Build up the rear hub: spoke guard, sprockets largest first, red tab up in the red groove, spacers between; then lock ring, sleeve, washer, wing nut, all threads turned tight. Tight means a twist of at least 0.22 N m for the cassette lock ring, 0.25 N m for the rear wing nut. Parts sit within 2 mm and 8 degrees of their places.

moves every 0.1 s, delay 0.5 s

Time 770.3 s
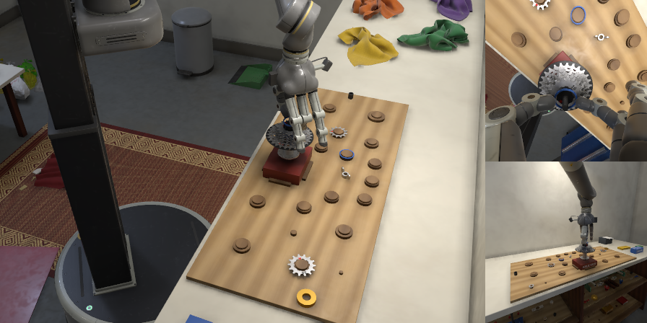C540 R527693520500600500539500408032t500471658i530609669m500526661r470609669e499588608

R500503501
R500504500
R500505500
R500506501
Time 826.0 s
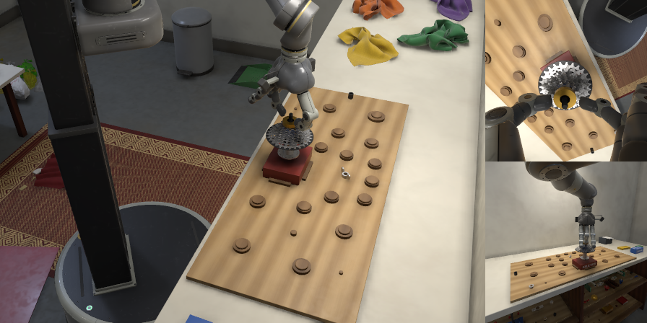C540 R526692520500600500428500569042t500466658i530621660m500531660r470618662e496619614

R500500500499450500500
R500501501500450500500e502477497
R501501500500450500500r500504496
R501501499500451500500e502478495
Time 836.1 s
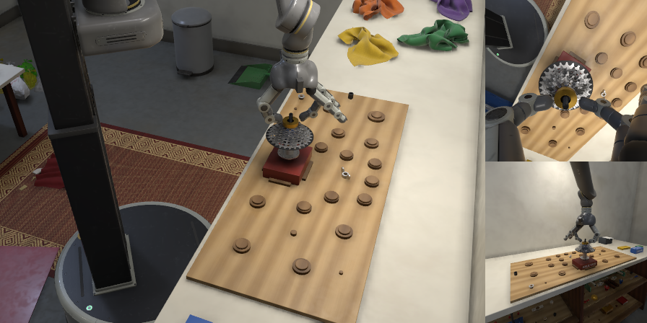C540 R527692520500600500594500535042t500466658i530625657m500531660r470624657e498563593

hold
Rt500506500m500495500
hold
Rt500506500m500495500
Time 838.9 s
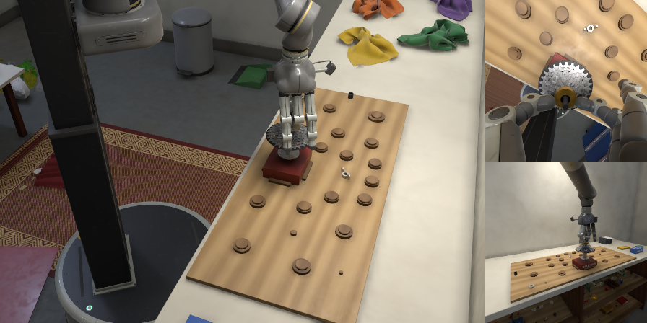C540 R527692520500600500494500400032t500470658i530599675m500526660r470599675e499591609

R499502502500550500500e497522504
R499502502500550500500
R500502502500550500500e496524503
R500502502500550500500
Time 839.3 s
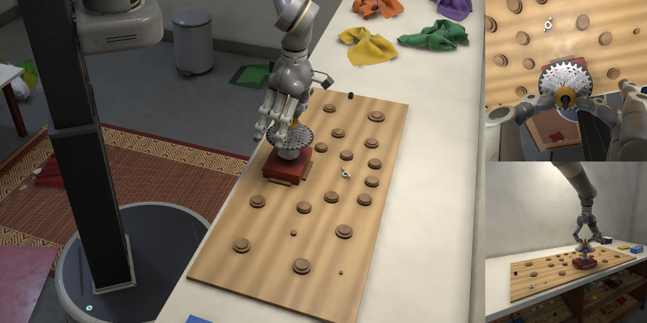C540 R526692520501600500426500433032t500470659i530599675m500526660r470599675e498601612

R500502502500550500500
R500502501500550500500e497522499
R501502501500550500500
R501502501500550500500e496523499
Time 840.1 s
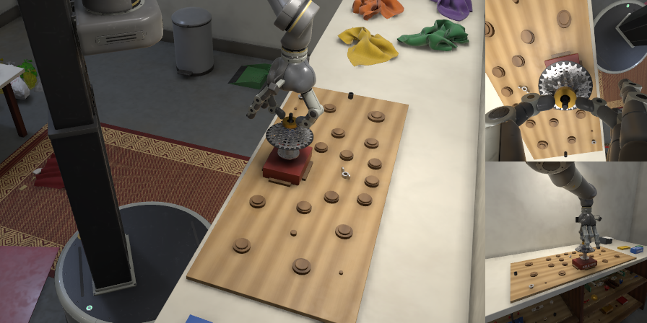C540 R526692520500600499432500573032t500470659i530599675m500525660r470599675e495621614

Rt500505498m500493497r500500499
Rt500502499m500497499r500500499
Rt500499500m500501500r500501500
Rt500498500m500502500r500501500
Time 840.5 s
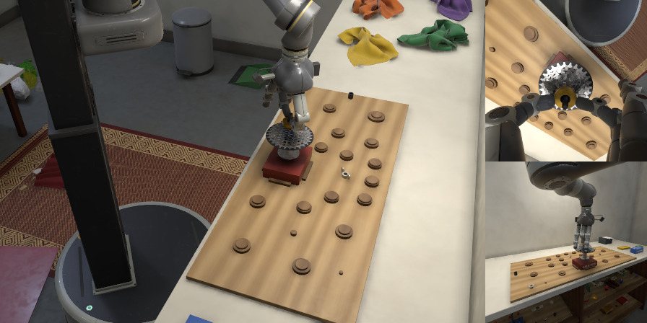C540 R526692520500600499473501596032t500470659i530599675m500525660r470599675e494626614

Rt500496500m500504500
Rt500495500i500502499m500506500r500501500
Rt500497500i500513492r500513492
Ri500519488r500514491
R500501500500498500500i500518487
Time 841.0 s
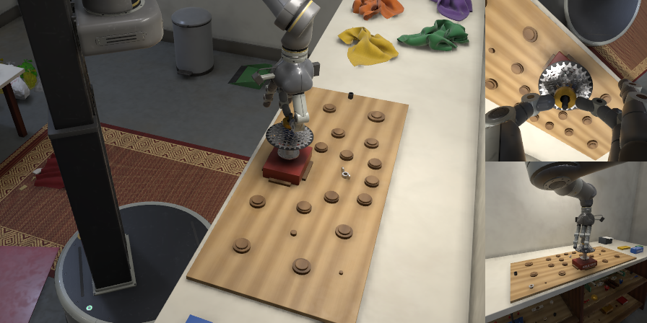C540 R526692520500600499473500596033t500469658i530599675m500526660r470600675e494626614

R500501500500481500500t500501500i500512491r500514489
R500501500500461500500i500508493r500511491e504482500
R500501500500452500500i500506495r500510492
R500501500500450500500e504479500
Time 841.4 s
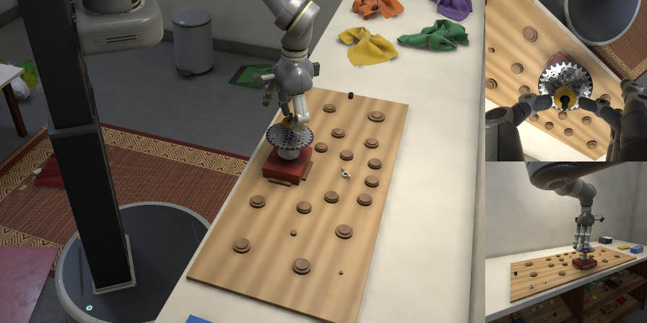C540 R526692520500600499473500596042t500466658i530609669m500531660r470608670e494626614

R500501500500451500500
R500500500500451500500i500501499
R500500500500451500500e504476498
R500501500500451500500
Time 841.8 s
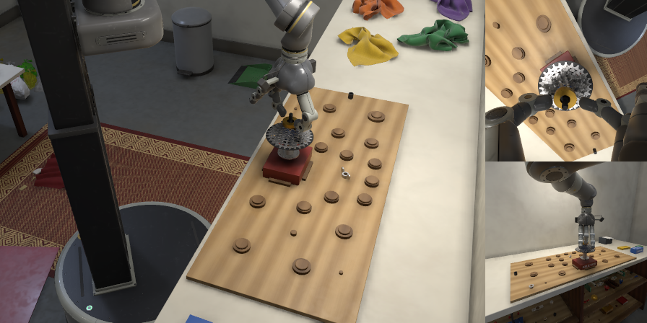C540 R526692520500600500430500571042t500466658i530622659m500532660r470622659e495620614

R500501500500451500500e503480497
R500500500500451500500
R500501500499451500500
R501501500499451500500e501478497
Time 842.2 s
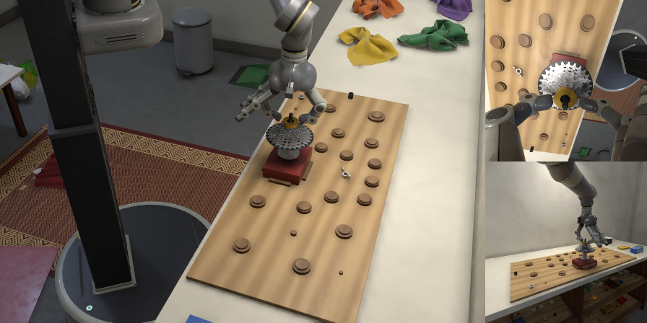C540 R526692520500600500400500503042t500466658i530624657m500532660r470625657e497610613

R500501501500451500500
R500501500500451500500e502480493
R500501500500451500500
R501500501500451500500
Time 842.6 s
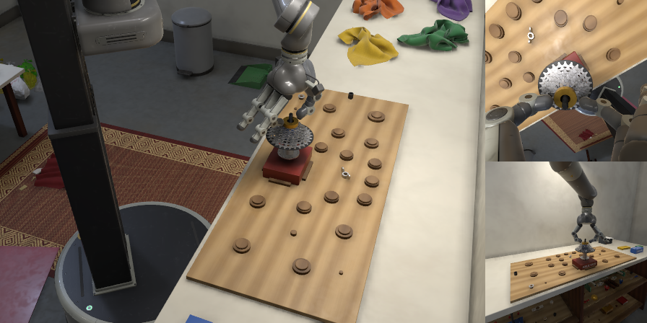C540 R526692520500600500426500432042t500466658i530625657m500532660r470625657e499600611

R501500501500451500500e500478493
R500501500500451500500
R500501500500451500500
R501501501500451500500e499479491
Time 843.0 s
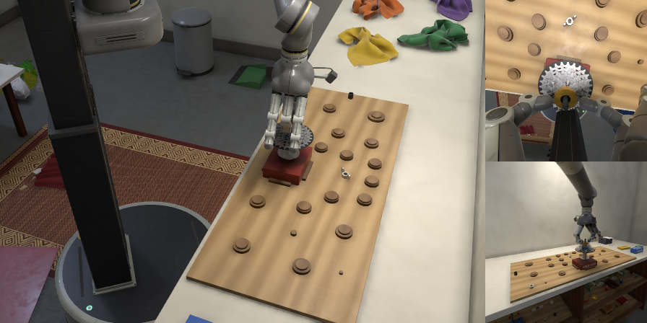C540 R526693520500600500494500400042t500466658i530625657m500532660r470624657e499590608

R501501501499451500500
R500500501499451500500
R500500501500451500500e498477488
R500501501500453501500
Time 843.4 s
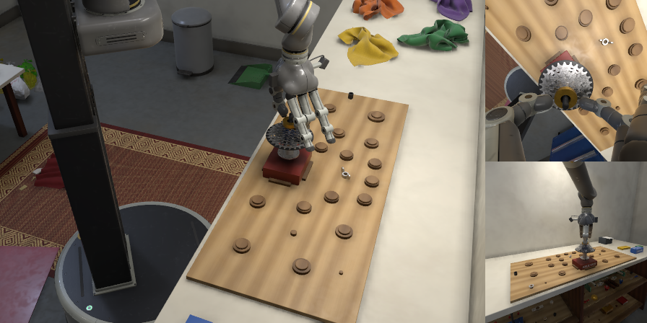C540 R527692520500600501565500424042t500466658i530625657m500532660r470624657e500580603

R500501501500470501500
R501501501500490500500
hold
hold
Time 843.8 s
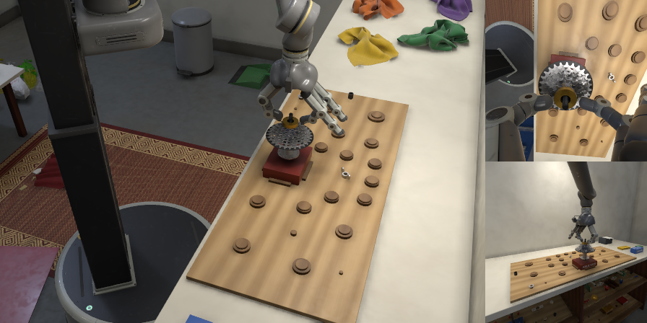C540 R527692520500600500600500491042t500466658i530625657m500532660r470624657e499570598

Rt500504500m500496500
Rt500506500m500489500
hold
Rt500504500m500495500
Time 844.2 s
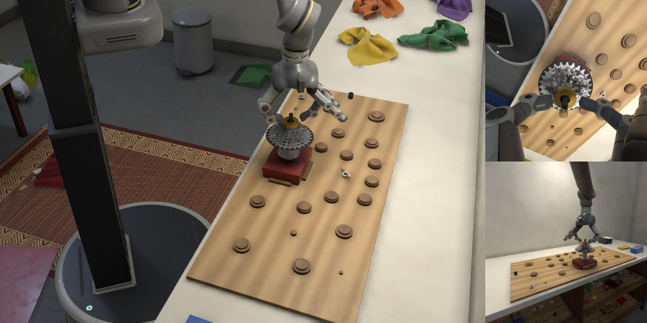C540 R527692520500600500598500518042t500466658i530625657m500532660r470624657e499567596

Rt500501498m500496498
Rt500507496i500495504m500487493r500497502
Rt500513493i500493506m500478488r500493506
Rt500516492i500493506m500475486r500492507
R499501501500502500500t500517492i500492506m500474486r500492506
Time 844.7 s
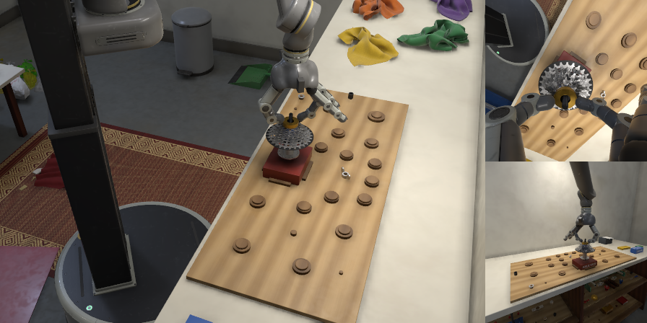C540 R527692520500600500599500517032t500470659i530625657m500525661r470624657e499567596

R499501501500519500500i500492506r500492506e500509509
R499501500500539500500i500492506r500492506
R499501500499549500500i500492505r500492505e501522515
R499502500499551500500i500492505m500473485r500492505
R499502501500550500500i500492505r500496502e500523514
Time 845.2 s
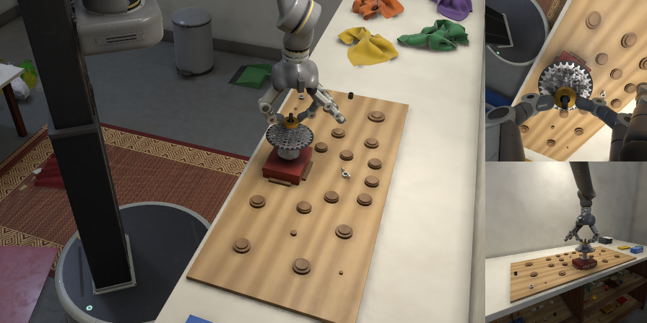C540 R527692520500600500599500517032t500470658i530618662m500525660r470618663e499567596

R499502501500551500500i500492505r500495503
R499502501500551500500i500492504r500495503
R499501501499550500500e499523511
R499502501499550500500
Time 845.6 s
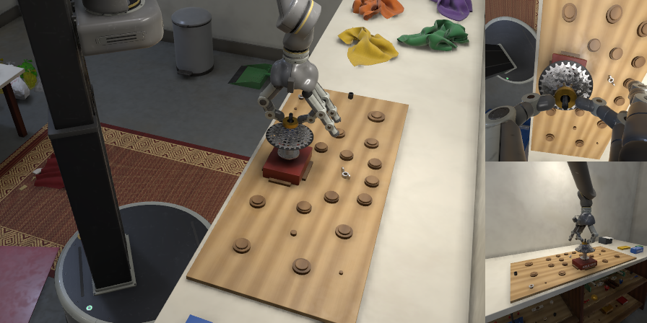C540 R527692520500600500591500459032t500470659i530609669m500525661r470608670e500576602

R499502501500550500500i500497501e499523509
R499502501500550500500
R499502501500550500500e497522510
R499502501500550500500
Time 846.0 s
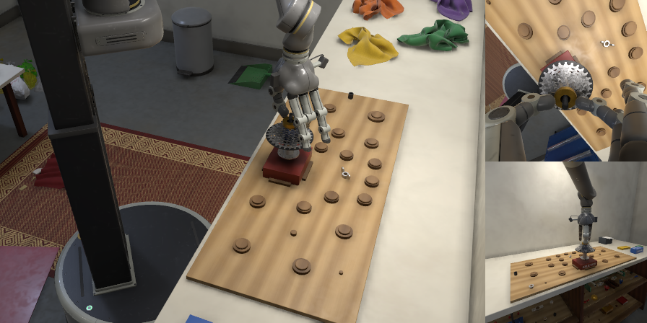C540 R527692520500600500536501407032t500470659i530599675m500525661r470602673e500586607

R499502502500551500500e497524507
R499502502499551500500
R499502502499550500500
R499502502500550500500e497523503
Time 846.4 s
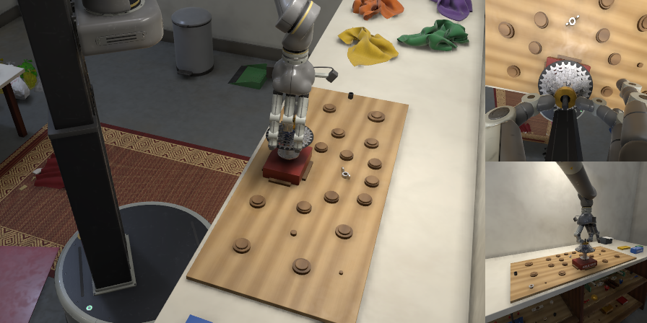C540 R527692519500600500461500408032t500470659i530596676m500525661r470601674e499596610

R500502502500550500500
R500502502500550500500
R500502502500549500500e496521502
R500502501500542500500
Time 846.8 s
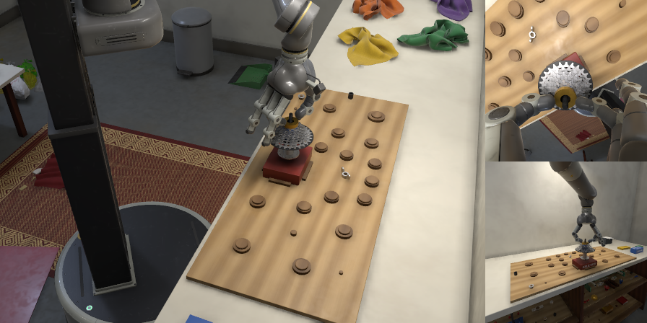C540 R526692520500600500408500462032t500470659i530595676m500525661r470601674e498606613

R500502501500534500500e497516500
R500502501501525500500
R500502501500518500500
R500501501500511500500
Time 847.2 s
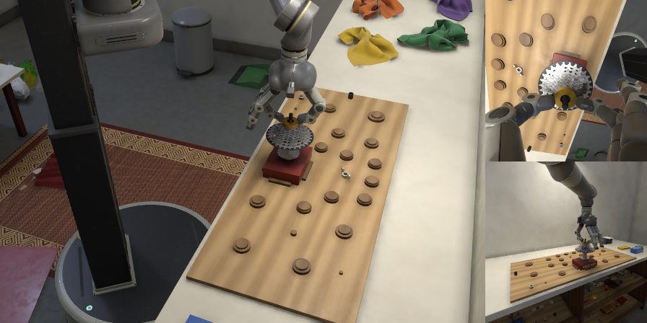C540 R526692520501600500407501537032t500470659i530595676m500525661r470601674e496616614

hold
hold
R500501500500511500500t500516492m500476486r500499500
R500501500500520500500e498512499
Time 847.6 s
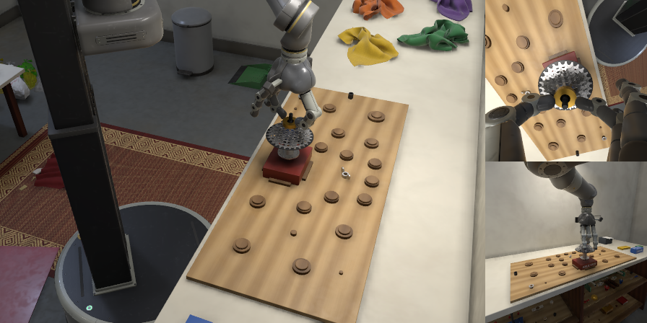C540 R526692520500600500433500575031t500470659i530595676m500525661r470601674e495621614

R501501501500515500500
Rt500514493m500478488r500497501
hold
Rr500496501
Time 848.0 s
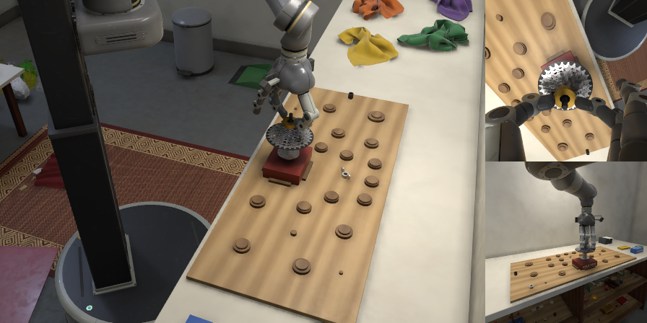C540 R526692520501600500440500580030t500470659i530595676m500524661r470601674e495622614

Rt500510495m500483492r500498501
Rt500504499m500494498r500501500
R501500500t500499500m500501500
R501498500t500498500m500502500r500502499
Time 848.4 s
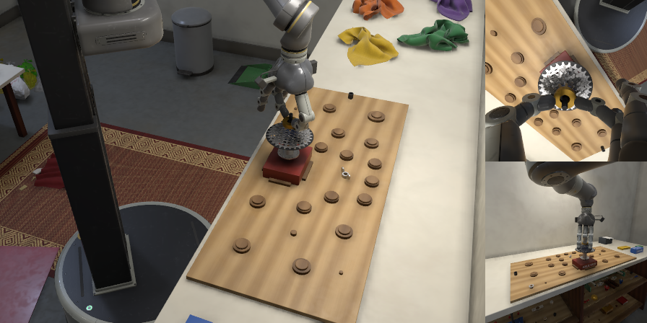C540 R526692520500600500453500588030t500471659i530595676m500523661r470596676e494624614

R500495500t500496500m500504500
R499490500t500495500m500505500
R500487501t500498500i500514493m500505500r500513492
R500491501t500500499i500517491m500503499r500519489
Ri500517490r500520488
Ri500515489r500515489
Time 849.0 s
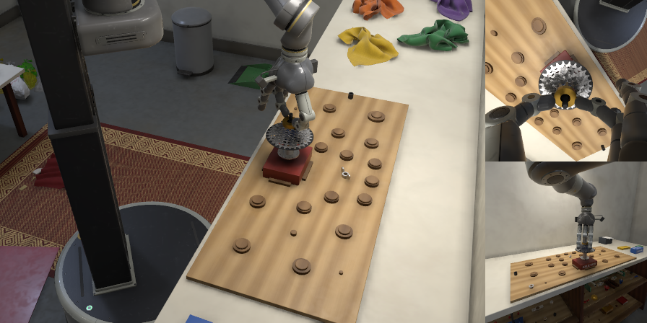C540 R526691520501600500454500589032t500469659i530595676m500525661r470597675e495623614

Rt500501500i500513490r500509493
R501501502500498500500t500505500i500511491m500496500r500506494
R506499508500487500500t500506500m500495500
R511498516500475500500
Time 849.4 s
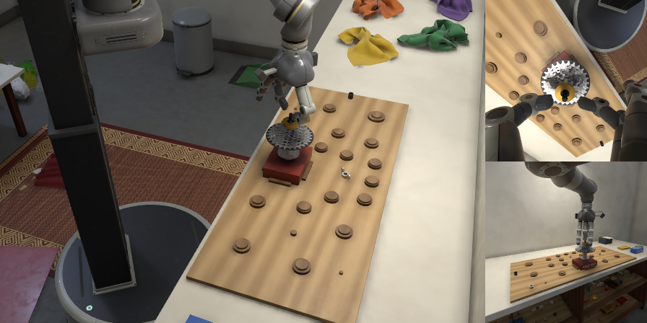C540 R526687520501600500455500589039t500467658i530610668m500529660r470615665e495620614

R517503526500470501500m500496500
R522509534500469500500t500499499i500499501m500498499r500504496
R526514539500468500500t500501500i500501500m500499500r500505495e484502518
R527516541500469500500t500499499i500500501m500498499r500505496
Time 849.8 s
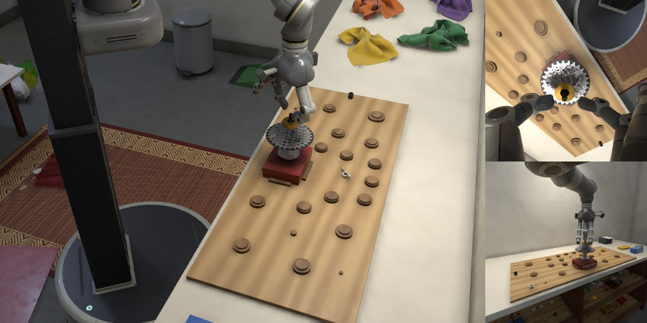C540 R527687522501600500447500585033t500471658i530623658m500527660r470620661e495618615

R527518541500470500500t500502499i500495504m500495498r500503498
R527518541500469499500t500501500i500499500m500499500r500505495
R527517541500469499500t500503499i500498502m500497499r500502498e488504511
R527517541500469500500t500501501i500504497m500503502r500503497e490507508
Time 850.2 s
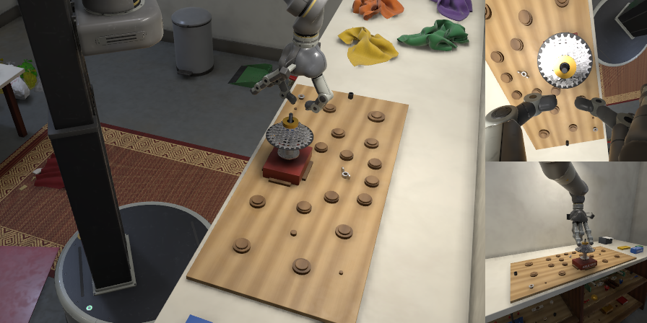C540 R537690536500600500414500550028t500473658i530624657m500524659r470619662e490616622

R527518541500470500500
R527518541501470499500
R527518541501469499500
R527517541500469499500
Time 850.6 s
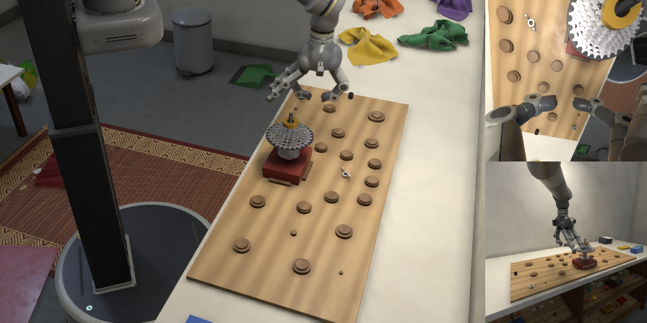C540 R549697554500600500400500505024t500474657i530623659m500521659r470623659e484617627

R527517541500470499500e501507498
R528518541501470499500e502507496
R528518540501469499500e505508493
R527518540501469499500
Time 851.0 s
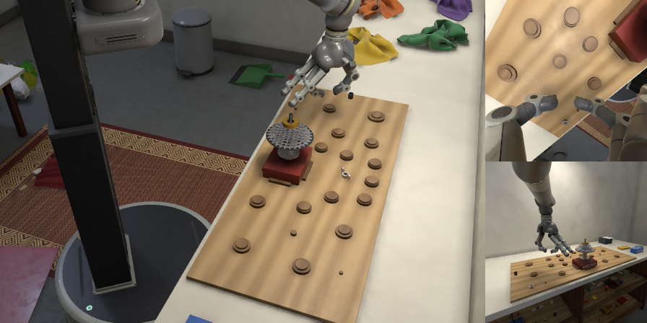C540 R561705572499600500409499458026t500474658i530625657m500523660r470624657e482619628

R524519536500470499500
R521520531501471499500
R515520521501480498500
R509518511501491498500
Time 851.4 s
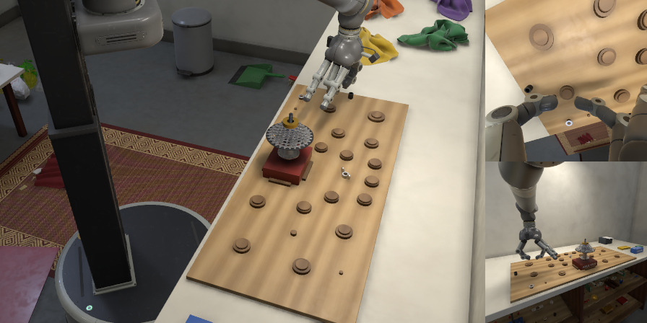C540 R573712590499600500439499420026t500474658i530625657m500524660r470624657e484622626

R503511505501497499500
hold
hold
R500501499
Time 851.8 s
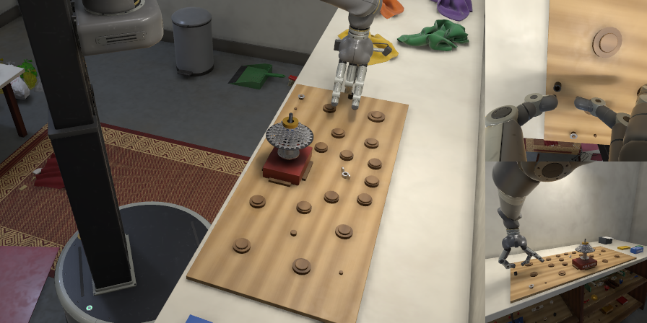C540 R582721604499600499477499403026t500474658i530625657m500524660r470624657e489625620

hold
hold
hold
R501501499
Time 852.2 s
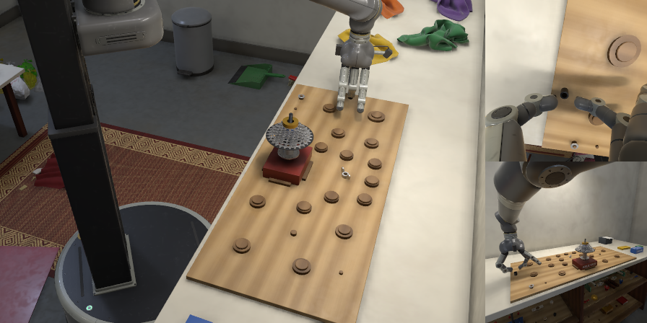C540 R583723605500600500480500402026t500474658i530625657m500524660r470624657e489627619

hold
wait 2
R499507502
R500512503
R500512502
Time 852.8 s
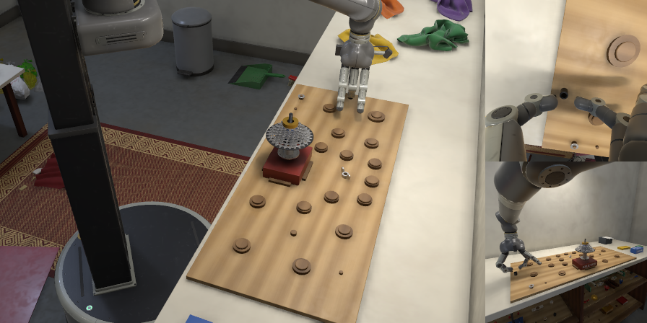C540 R583723605500600500479500402026t500474658i530625657m500524660r470624657e490627619

R501508501e499507498
R500507500
R500506500
R500504501
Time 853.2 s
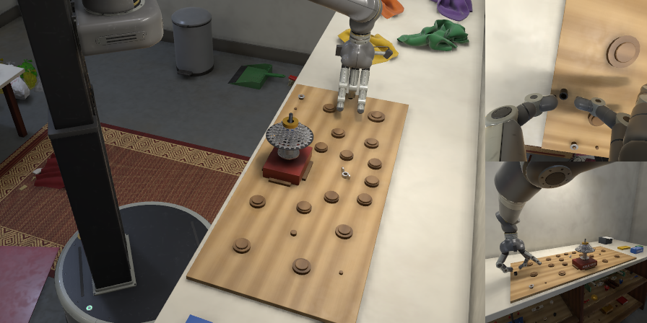C540 R583725605500600500479500402026t500474658i530625657m500524660r470624657e490628618

hold
hold
hold
hold
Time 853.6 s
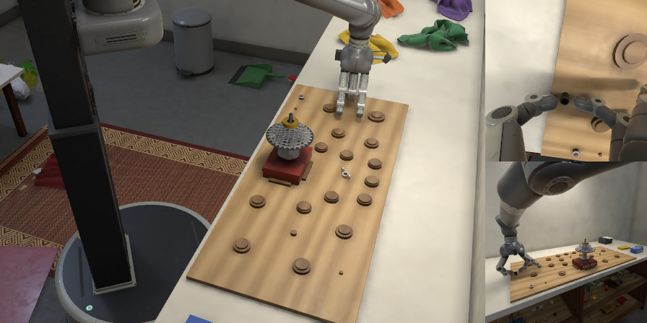C540 R583728605500600500479500402026t500474658i530625657m500524660r470624657e490630617

hold
hold
hold
Rt500505500m500491500
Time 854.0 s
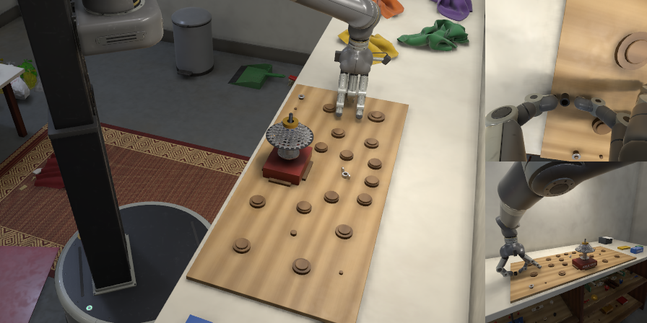C540 R583729606500600500479500402026t500474658i530625657m500524660r470624657e490630617

R500501501m500490500
Rt500505500m500495500
Rt500504500m500495500
Rt500498500m500499499
Rt500500499i500499501m500495498r500498502
R500501500t500501498i500495504m500493496r500493506
Rt500504497i500491508m500492496
Rr500492506
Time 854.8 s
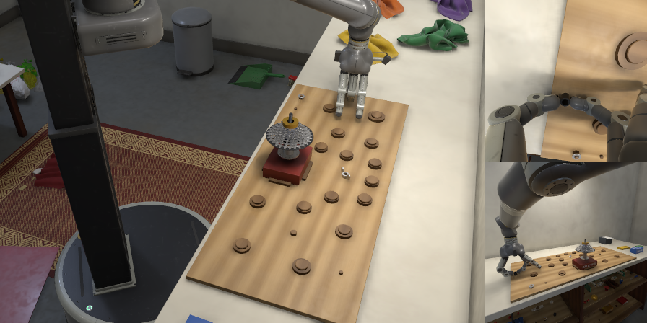C540 R583729606500600500479500402014t500479658i530625657m500516661r470624657e490630618

R500500500t500505498i500492506m500493497r500492506
R500499500i500492506r500492506
R500498500i500492506r500492505
R500497500499500500500t500505498i500492505r500492505
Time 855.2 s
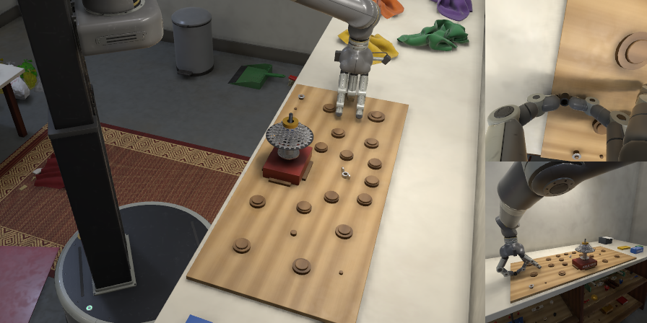C540 R583729606500600500479500402012t500478658i530622659m500513659r470621660e490630618

R500494500r500492505
R499487499i500498501m500492497r500492505
R497478495i500496502r500492505
R492471488i500495503r500494503
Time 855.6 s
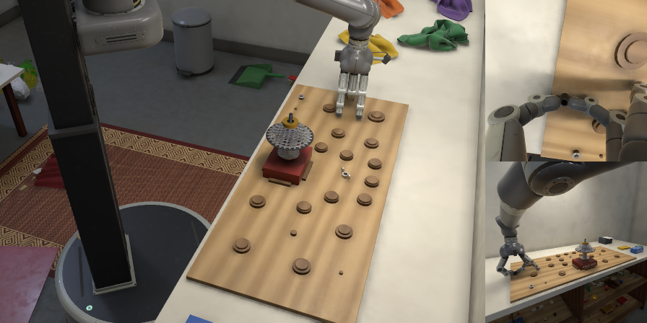C540 R583728606500600500479500402010t500479657i530612667m500513659r470612667e490630618

R486467479e492479515
R480468471i500496502e490480515
R477472465r500497501e492479512
R475476462e496479508
